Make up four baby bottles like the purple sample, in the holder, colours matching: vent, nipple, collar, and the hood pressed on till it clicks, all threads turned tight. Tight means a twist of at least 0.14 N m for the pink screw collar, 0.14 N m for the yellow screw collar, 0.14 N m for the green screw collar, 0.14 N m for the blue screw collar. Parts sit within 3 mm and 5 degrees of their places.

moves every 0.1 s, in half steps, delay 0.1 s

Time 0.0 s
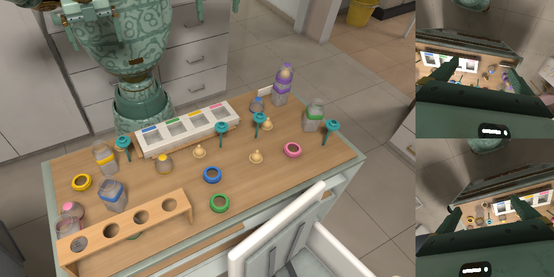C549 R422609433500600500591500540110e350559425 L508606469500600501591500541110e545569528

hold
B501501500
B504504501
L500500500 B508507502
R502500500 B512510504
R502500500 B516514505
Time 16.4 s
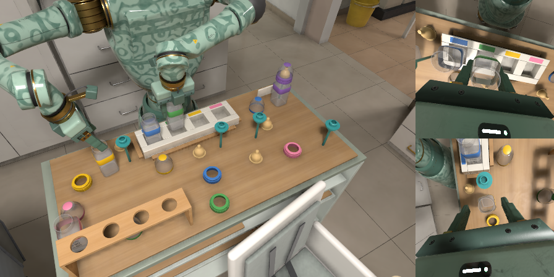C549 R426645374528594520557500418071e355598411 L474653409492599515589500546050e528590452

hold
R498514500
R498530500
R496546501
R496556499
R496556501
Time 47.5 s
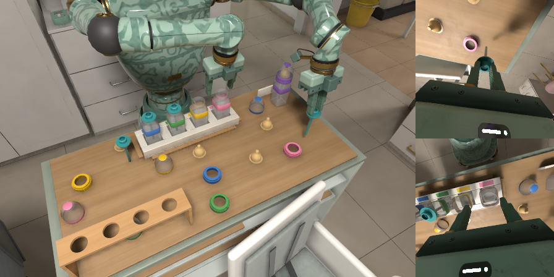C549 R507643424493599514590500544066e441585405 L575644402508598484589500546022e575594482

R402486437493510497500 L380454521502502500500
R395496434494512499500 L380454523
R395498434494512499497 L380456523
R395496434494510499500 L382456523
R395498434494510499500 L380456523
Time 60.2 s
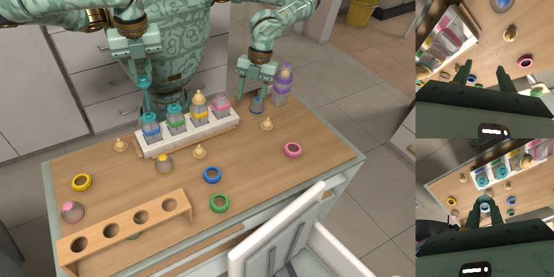C549 R462610395499600500596501529022e391567404 L534649417488597477590501456056e580602489

R601496566500488498500 L545522504494572503500
R601496566500490500500 L545522504494572503503
R603496566502490498500 L545526506495572505500
R602496564502490498500 L542528508497566505500
R598502565500490498500 L529528506496546503500
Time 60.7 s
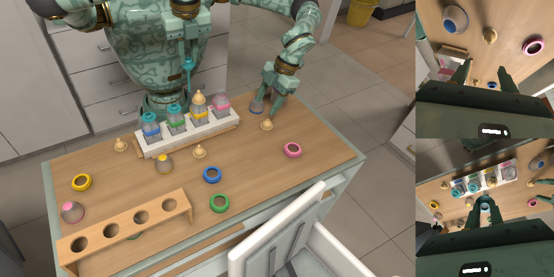C549 R490609413499600500592501538022e418563406 L546656418470595487542501409062e582612494

R591512559500490498500 L512526502498524502500
R569538545500492498500 L502518502
R542564526
R518580510
R504584501
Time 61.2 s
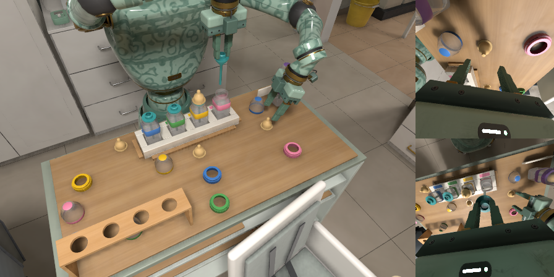C549 R510617427499600500589501545022e440567412 L551662418466594493521500402062e581616493

R498584500 L500498500
R498580500
R498564500
R500542500
R500520500
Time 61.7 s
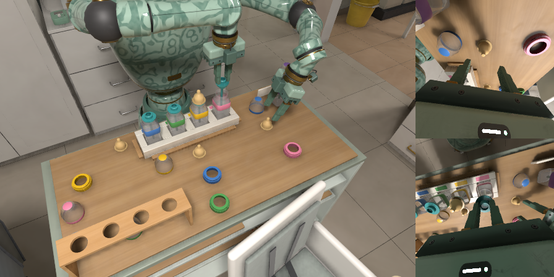C549 R511638427500600500589500545022e441579407 L551662418466594493521500402062e581616493

hold
hold
R498498502
hold
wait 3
R500508500 L499508504500500500486
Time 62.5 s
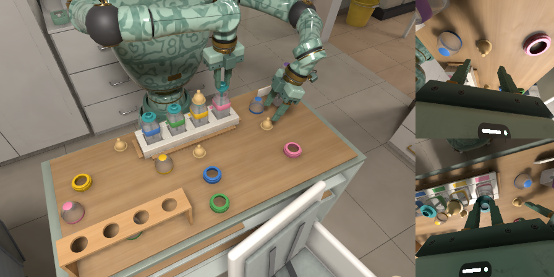C549 R511641427500600500589500545022e441581406 L551662418466594493521500402062e581616493

R500518500500498500500 L499518508500500500473
R498524502 L499530508
R498524502 L499538508
R498520500 L499534506
R500516500 L498524502
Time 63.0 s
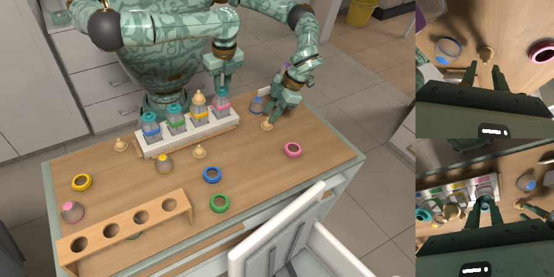C549 R511646427500600500589500546022e442583406 L550669420466594493521500402035e581619495

L498512500
hold
hold
R498502500500500500518 L500500500500500498474
hold
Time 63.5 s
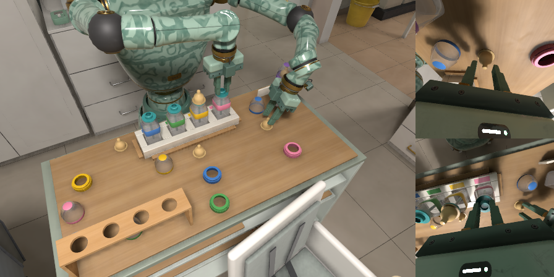C549 R511647427500600500589500546024e442584405 L550672420466594493521500402034e581621495

hold
hold
L500498502500502500497
hold
hold
hold
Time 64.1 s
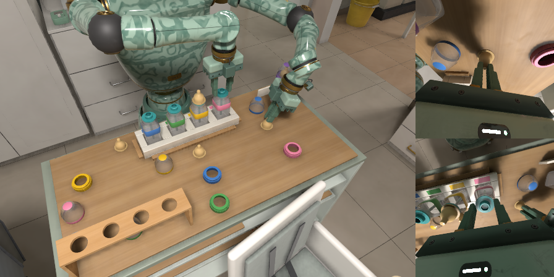C549 R511648427500600500589500546040e442585405 L550672420467594493520500402010e581621495

R500482502 L498484500
R498462500e496484503 L498462500
R490438497e484468502 L498432502
R473426492500500500504e471460498 L496406503
R441442480 L482392505
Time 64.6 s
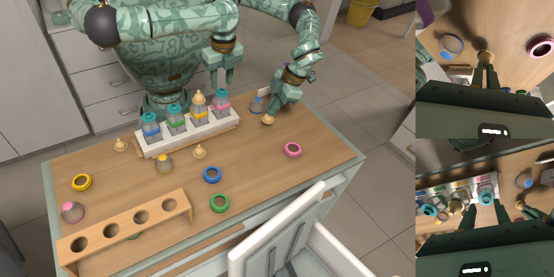C549 R510638426500600500589500546040e440581406 L550661420467594493520500402010e582617494

R408470465500500500504 L461394510500504500500
R391494457 L429414512500508500500
R385508456500500502503 L403434516500510500500
R383514456 L389450518500510502500
R383514456500502502504 L388458520500510502500
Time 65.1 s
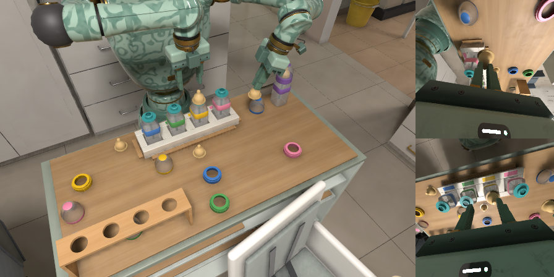C549 R484633416501600500589500546050e416576399 L533638423467594494515499401010e581604491

R382514454 L394464519502510502500
R384514454500500502503 L407472515502510500500
R385516456 L441492511
R385516456500500502503 L475510506
R387518458 L494512503
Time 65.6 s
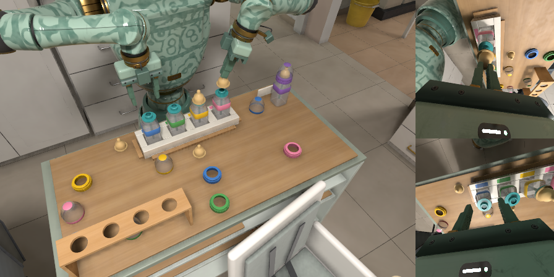C549 R452637404501600500589500545060e382581400 L511632427467594497508500400010e575597482

R393524459
R416546468
R445566480
R474580490
R492582497
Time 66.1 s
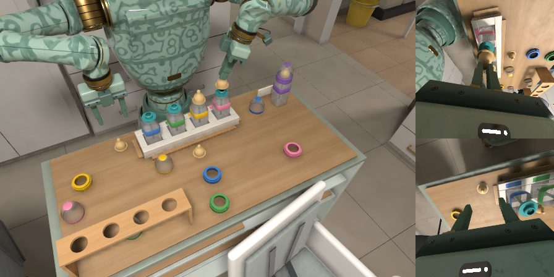C549 R430649395500600500589500545060e359590409 L511633427466594497508500400010e575598481

R498566500
R498544500
R500522502500500498500
hold
hold
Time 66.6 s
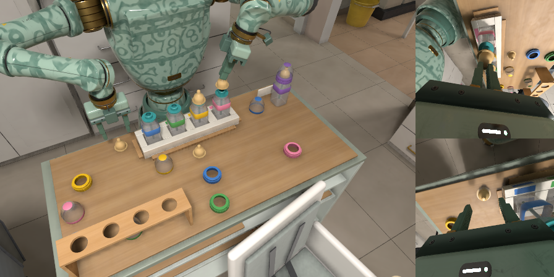C549 R430663395500600500589500545060e359596408 L511633427466594497508500400010e575598481

hold
hold
R498508500500500500486 L498510500
R496518501498500500474 L498520502
R494530503 L500524502
R496534503 L500524500
